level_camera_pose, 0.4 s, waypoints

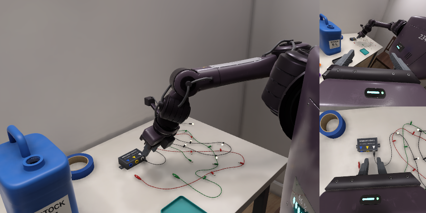R -48 488 726, -37 85 36, 71 1 71, 24. L -50 234 110, 26 18 95, 94 -28 -21, 110. Camera 561, -1 42 91, 100 3 0
R488622432463585536571501571024 L488558277526518595594472479110

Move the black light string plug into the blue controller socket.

R488623432465586537573500568024 L488558277526518595594473479110
